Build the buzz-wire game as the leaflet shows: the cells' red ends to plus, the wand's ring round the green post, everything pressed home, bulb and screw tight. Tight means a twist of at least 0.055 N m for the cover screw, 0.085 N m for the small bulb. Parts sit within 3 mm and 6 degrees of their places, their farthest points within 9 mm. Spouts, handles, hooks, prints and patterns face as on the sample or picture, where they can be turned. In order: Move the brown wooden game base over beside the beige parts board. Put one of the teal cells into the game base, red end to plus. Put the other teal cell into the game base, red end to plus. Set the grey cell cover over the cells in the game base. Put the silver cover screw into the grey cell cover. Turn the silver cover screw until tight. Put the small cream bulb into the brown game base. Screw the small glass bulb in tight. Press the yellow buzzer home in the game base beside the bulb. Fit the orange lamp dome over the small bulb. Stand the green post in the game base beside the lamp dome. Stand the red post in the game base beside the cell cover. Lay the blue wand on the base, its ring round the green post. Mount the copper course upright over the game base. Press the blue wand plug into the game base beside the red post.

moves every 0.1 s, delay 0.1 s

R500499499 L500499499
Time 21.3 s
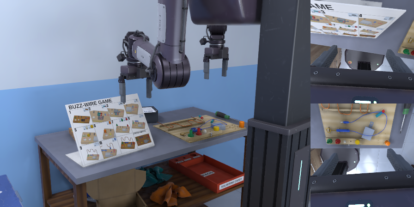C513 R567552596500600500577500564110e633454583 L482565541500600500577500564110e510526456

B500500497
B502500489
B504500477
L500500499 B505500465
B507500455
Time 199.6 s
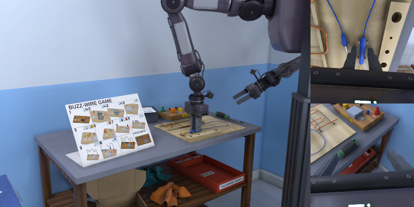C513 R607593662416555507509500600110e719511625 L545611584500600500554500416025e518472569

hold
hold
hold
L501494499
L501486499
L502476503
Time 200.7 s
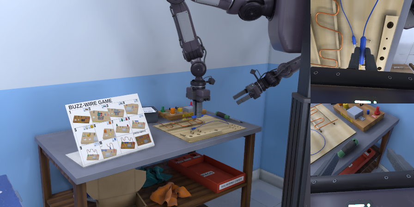C513 R607593662416554507509500600110e719511625 L548595592500600500555500416011e519462560

L510482540
L509486541
L507489542
L505492543
L502494544
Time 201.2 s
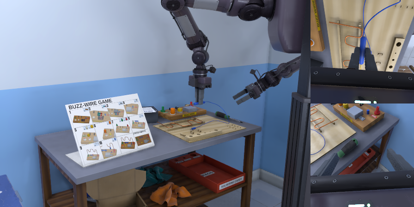C513 R607593662416555507509500600110e719511625 L552585615500600500555500417011e518470567

L499495544
L495497543
L492499543
L487501542
L482502540
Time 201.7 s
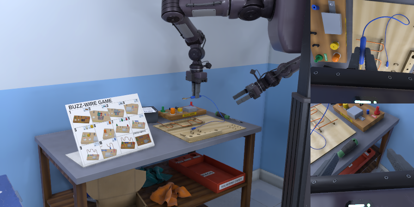C513 R607593662416555507509500600110e719511625 L550584639501600500555500417011e519480581

L477505536500499501500e508511526
L474507534
L471510531
L470515526501500500500
L471520521
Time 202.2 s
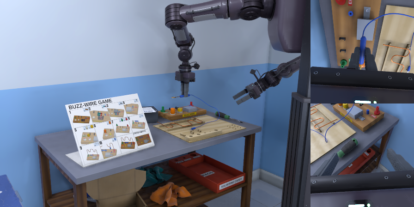C513 R607593662417555507509500600110e719511625 L537588660500600499556499417011e523487594

L473524516
L482522509
L492517503
L498509500
hold
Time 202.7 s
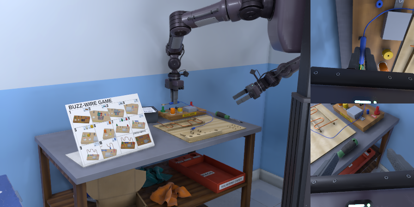C513 R607594662417555507509500600110e720511625 L525600668501600500556500417011e528493603

hold
hold
hold
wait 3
L501501499
L500503499
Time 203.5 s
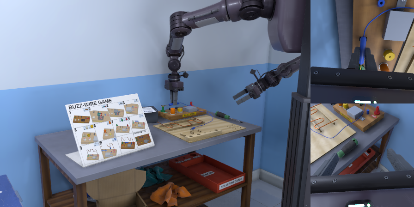C513 R607593662416555507509500600110e719511625 L525600668500600500556500417011e528494603

L500506498
L501508498
L501508499
L501507499
L501505499
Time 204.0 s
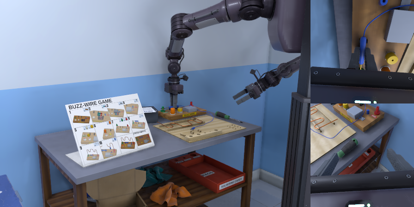C513 R607593662416555507509500600110e719511625 L525605668500600500556500417011e529496604

L501503499
hold
hold
L501499499500500500511
hold
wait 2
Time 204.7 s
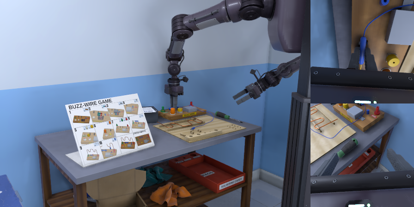C513 R607593662416555507509500600110e719511625 L525606668500600500556500417011e530497605

hold
hold
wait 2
L501492498
L501485497500502500497
L503480489500511501500
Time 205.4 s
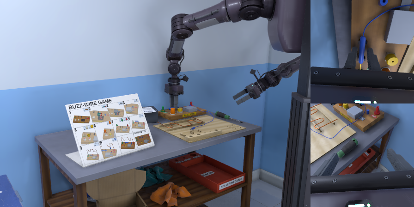C513 R607593662416555507509500600110e719511625 L525604668500600500556500417022e530496604

L506480479499521503500
L508480470498529504500
L510481465498533505500
L511485462499534505500
L511489460500535505500
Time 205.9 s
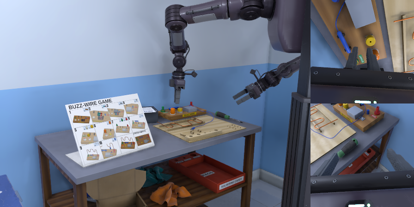C513 R607593662416554507509500600110e720511625 L529594654493600500511500401019e523488593

L511494460500535505500
L512499459501535505500
L513504460502535504500
L512507461502535504500
L512512463503535504500
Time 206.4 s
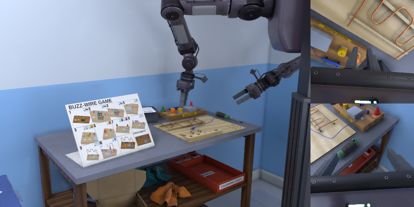C513 R607593662416554507509500600110e719511625 L535594632486599509446500416019e518477576

L512516466504535503500
L511518470504532502500e499495489
L509518476503528502500
L506514484503521502500
L504510489502514501500
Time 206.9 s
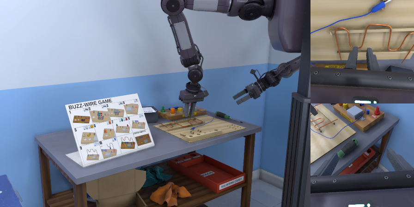C513 R607593662416555507509500600110e719511625 L540603616490597522409500460019e518472569

L503505495
L502501498501502500500
hold
hold
L500504499
